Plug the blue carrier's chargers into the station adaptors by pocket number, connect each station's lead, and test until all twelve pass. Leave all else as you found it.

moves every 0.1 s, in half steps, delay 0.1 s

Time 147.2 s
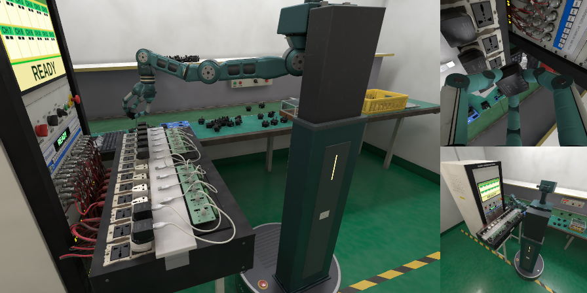C524 R400570500435576508427435522035t500472651i521512651m478513651e488529495

R500508384522426500500t499530484i475484485m531474475
R509506376525420498500t499530484i475484485m531474475
R519506377524418497500i475484485m531474475
R528502380526418496500t499529485i475484485m531474475
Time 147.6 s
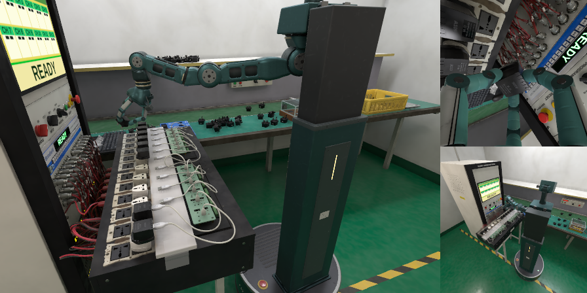C524 R401572474438577484429437468035t500472651i521512651m478513651e489530482

R536498382526416496500t499529485i475484485m531474475
R546498386526414493500t499529485i476484485m531474475
R553498390530414491500t499530484i476484485m531473475
R562500396531414490500t499530484i476484485m531473475
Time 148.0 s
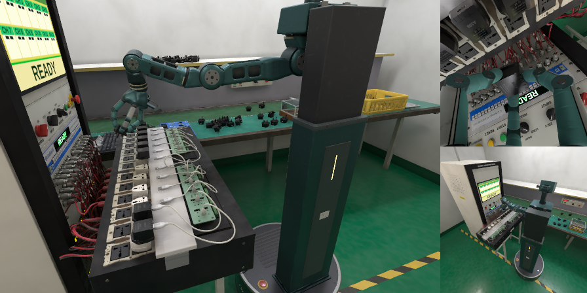C524 R411572449458585467462451421035t500472651i521512651m478513651e491529469

R567502405532412487500t499529485i476484486m531473475
R572506419532414484500t499529485i476484486m531473475
R574508429535414485500t499529485i476484486m531473475
R574514441538416485500t499529485i476484486m531473475
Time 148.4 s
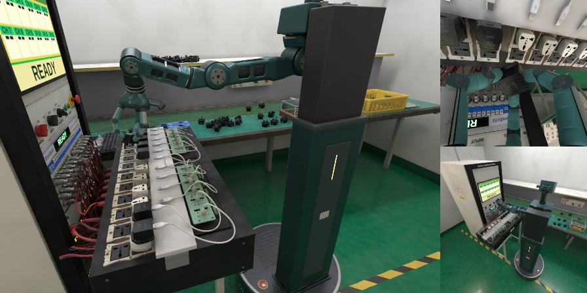C524 R426573431488595473516475405035t500472651i521512651m478513651e495528455

R571518448539418487500t499529485i476484486m531473475
R559520458533428496500t499529485i476484486m531473475
R544520465525438505500t499529485i476484486m531473475
R529516475516454514500t499529485i476484486m531473475
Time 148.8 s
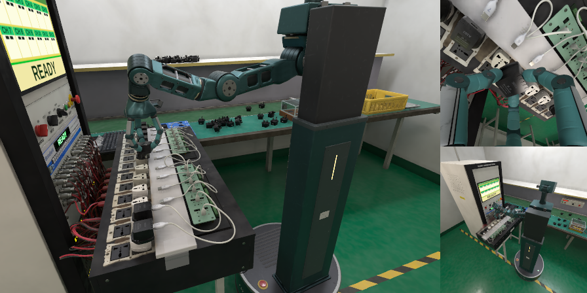C524 R439578422501600495563496423035t500472651i521512651m478513651e503540445

R515510483507470515500t499530485i476485486m531473475
R505506492502484511500t499530485i476485486m531473475
Rt499529485i477485486m531473475
Rt499529485i477485486m531473475
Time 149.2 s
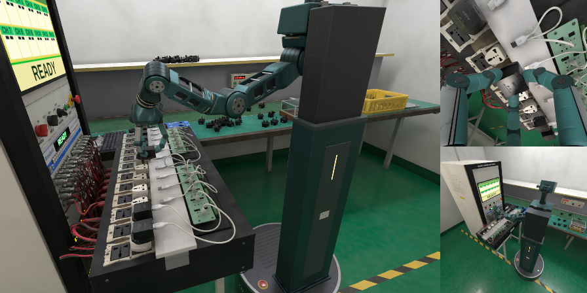C524 R441579420493600498574504433035t500472651i521512651m478513651e507549443

R500500500t499529484i477485486m531473474
Rt499529484i477485486m531473474
Rt499529484i477485486m531473474
R498500501t499528486i477485487m531473475
R493504507t499528486i477485486m530473475
R484508512t499528486i477485487m531473475
